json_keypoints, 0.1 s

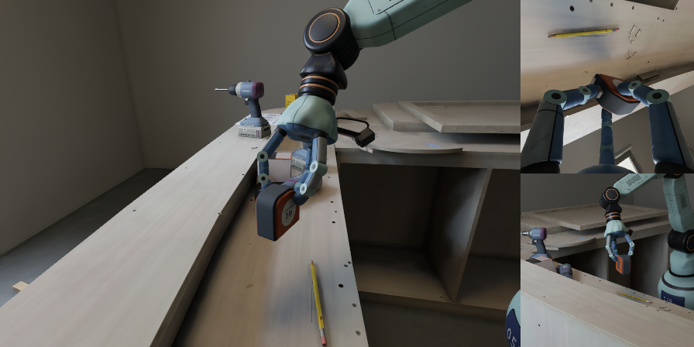R 467 56 172, 23 47 -85, 37 77 52, 36, tips 0 -24 145, 24 12 146, -25 13 146. Camera 428 448 358, 19 -91 -36, -98 -19 -4
{"arm": {"points": [439.6, -0.1, 274.6, 456.3, 34.8, 157.6, 477.1, 78.1, 187.1], "thumb": [0.0, -24.1, 145.5], "index": [23.7, 11.9, 146.0], "middle": [-24.6, 13.2, 146.2]}}

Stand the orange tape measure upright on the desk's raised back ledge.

{"arm": {"points": [477.6, -5.5, 287.0, 503.9, 32.5, 174.3, 523.7, 61.9, 196.6], "thumb": [0.0, -18.8, 143.4], "index": [12.5, 7.3, 142.0], "middle": [-13.1, 9.0, 142.2]}}
